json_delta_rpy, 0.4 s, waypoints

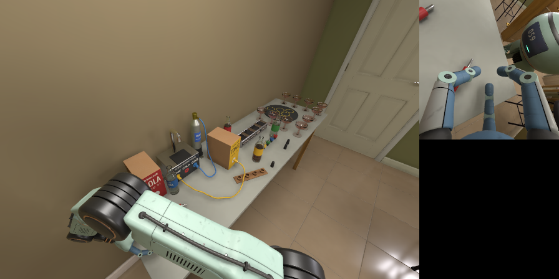R 362 167 66, -47 -67 -57, -86 48 15, 34, tips 0 -26 147, 21 13 147, -21 13 147. Base. Head -38 38. Camera 38 157 771, 62 -49 -62, -62 -79 0

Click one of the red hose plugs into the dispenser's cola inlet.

{"arm": {"position": {"x": 16.9, "y": 7.7, "z": -0.9}, "rotation": {"roll": -10.8, "pitch": -21.8, "yaw": -14.6}, "grip": 0.25, "thumb": {"thumb_x": 0.0, "thumb_y": -0.7, "thumb_z": -0.1}, "index": {"index_x": 0.9, "index_y": 0.7, "index_z": 0.0}, "middle": {"middle_x": -1.0, "middle_y": 0.4, "middle_z": 0.0}}, "base": {"forward": 0.1, "left": 0.0, "turn_left": 0.0}}
